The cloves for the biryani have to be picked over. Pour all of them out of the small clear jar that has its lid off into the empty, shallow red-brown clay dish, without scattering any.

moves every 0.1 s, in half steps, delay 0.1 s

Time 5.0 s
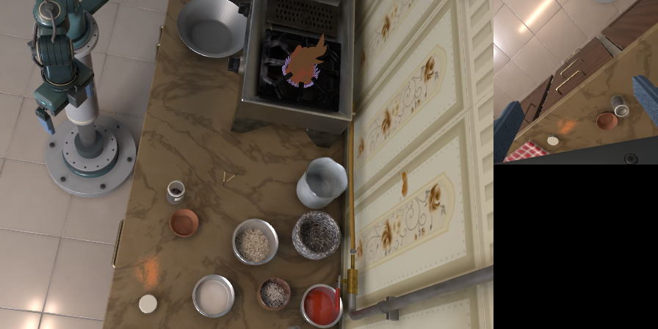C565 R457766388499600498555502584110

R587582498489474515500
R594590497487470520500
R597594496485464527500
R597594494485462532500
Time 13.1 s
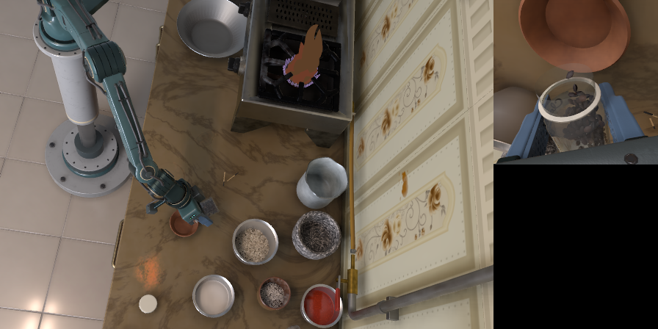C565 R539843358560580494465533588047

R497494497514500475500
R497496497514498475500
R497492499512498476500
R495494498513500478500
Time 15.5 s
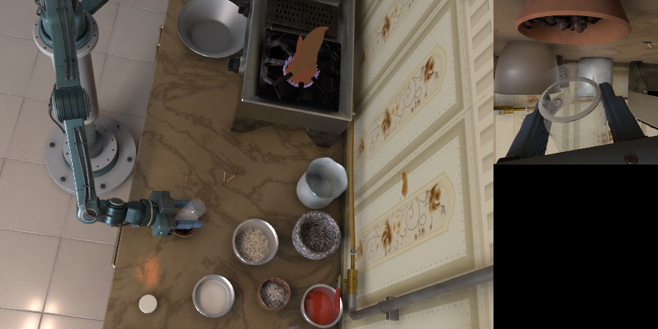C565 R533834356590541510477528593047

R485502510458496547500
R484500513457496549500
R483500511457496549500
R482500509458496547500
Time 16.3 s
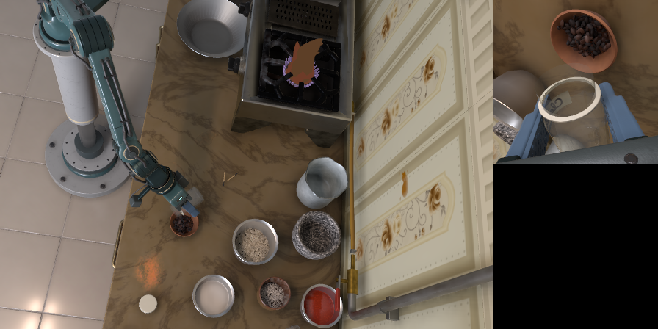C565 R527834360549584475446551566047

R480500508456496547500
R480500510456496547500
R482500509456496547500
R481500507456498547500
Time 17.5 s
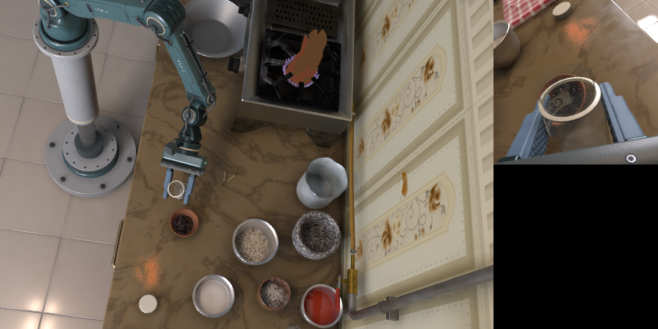C565 R517836365483544412405516526047

R493528505468498534500
R495530504481500518500
R498526501492500507500
R499518498497500503500
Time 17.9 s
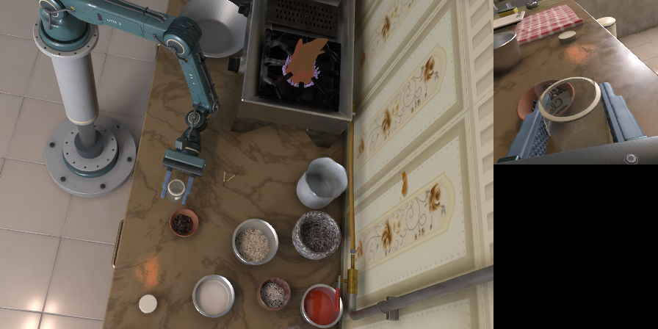C565 R516842366478523405403501523047

R499508498
hold
hold
R500502500500500500525
hold
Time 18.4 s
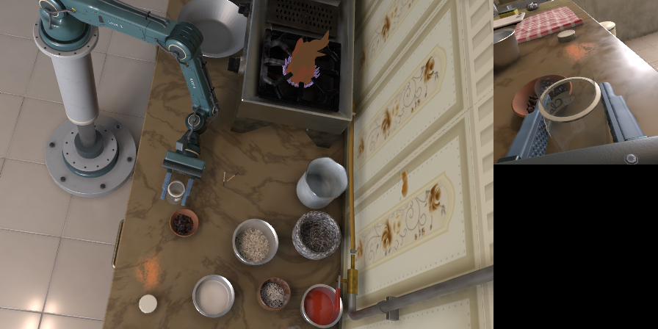C565 R516843366477522405403500523047

hold
hold
hold
hold
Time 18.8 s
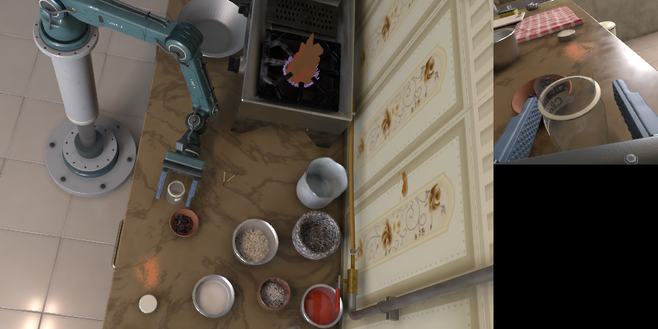C565 R516843366477522405403500523072

R501496508
R504492520
R509476539
R515458559
R517438571
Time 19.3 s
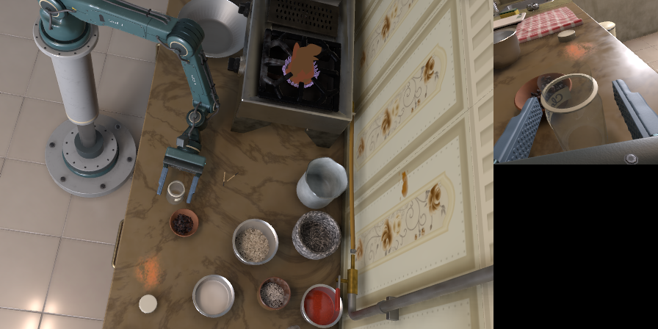C565 R517841371478522405403500523072

R516426569
R513432555
R509446539
R505468524
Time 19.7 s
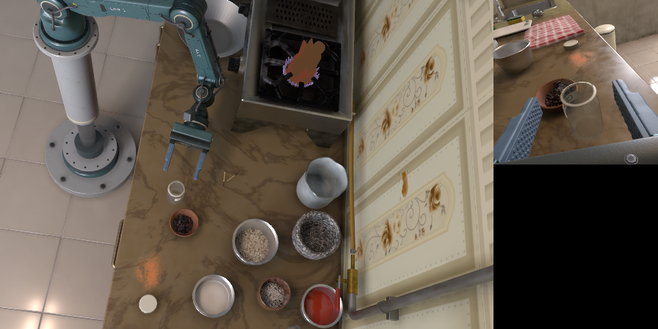C565 R520828383478522405403500523072

R502486510500500500500
hold
hold
hold
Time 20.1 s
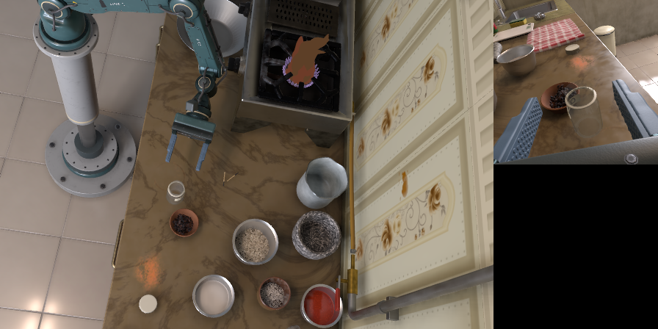C565 R520825386478522405403500523072

R500500500
hold
hold
hold
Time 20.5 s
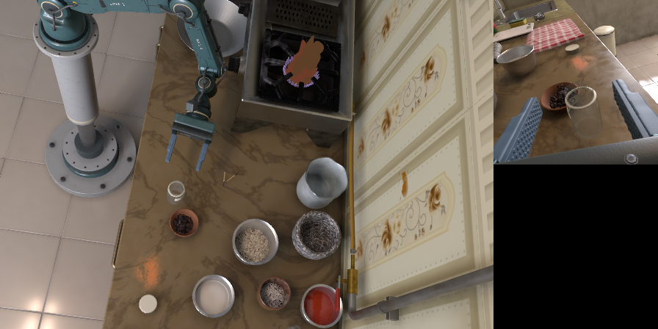C565 R520825386478522405403500523072

hold
hold
hold
hold
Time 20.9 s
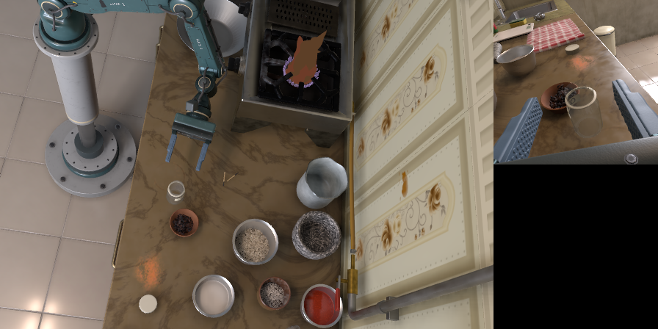C565 R520825386478522405403500523072

done
